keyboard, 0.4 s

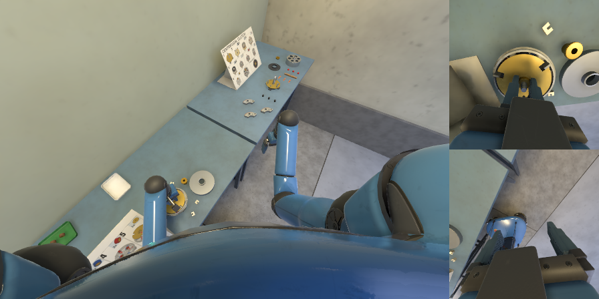R 246 716 424, 0 100 0, 99 0 17, 94. L -256 821 196, 0 100 0, 83 0 55, 23. Base. Camera 895, 0 86 51, 100 0 0

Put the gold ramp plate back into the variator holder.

L> z16
